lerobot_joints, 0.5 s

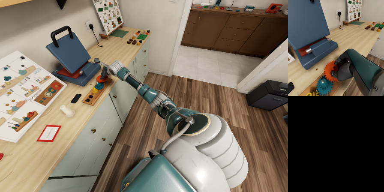R joints 37 26 -20 80 26 -56 62, 731 -193 72, 37 53 -76, 83 -56 2, 11, tips 16 28 125, 15 62 126, 7 45 63, -10 43 56, -22 42 51. Torso joints 681. Base. Camera 110 -53 574, 45 -40 -80, -66 -75 0
{"j1.pos": 36.8, "j2.pos": 25.8, "j3.pos": -19.6, "j4.pos": 80.4, "j5.pos": 26.3, "j6.pos": -55.9, "j7.pos": 62.4, "grip.pos": 11, "thumb_x.pos": 15.7, "thumb_y.pos": 28.0, "thumb_z.pos": 124.7, "index_x.pos": 15.1, "index_y.pos": 62.3, "index_z.pos": 126.2, "middle_x.pos": 6.6, "middle_y.pos": 44.8, "middle_z.pos": 62.6, "ring_x.pos": -10.4, "ring_y.pos": 43.4, "ring_z.pos": 55.6, "little_x.pos": -22.0, "little_y.pos": 41.6, "little_z.pos": 50.9, "t1.pos": 680.8, "forward.pos": 0.0, "left.pos": 0.0, "turn_left.pos": 0.0}

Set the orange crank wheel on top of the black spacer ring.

{"j1.pos": 36.3, "j2.pos": 25.5, "j3.pos": -19.7, "j4.pos": 79.4, "j5.pos": 26.2, "j6.pos": -54.6, "j7.pos": 62.1, "grip.pos": 0, "thumb_x.pos": 16.1, "thumb_y.pos": 38.8, "thumb_z.pos": 122.2, "index_x.pos": 16.4, "index_y.pos": 52.7, "index_z.pos": 123.6, "middle_x.pos": 6.5, "middle_y.pos": 44.8, "middle_z.pos": 62.6, "ring_x.pos": -10.6, "ring_y.pos": 43.7, "ring_z.pos": 55.4, "little_x.pos": -21.5, "little_y.pos": 41.6, "little_z.pos": 50.8, "t1.pos": 680.9, "forward.pos": 0.0, "left.pos": -0.1, "turn_left.pos": 0.0}
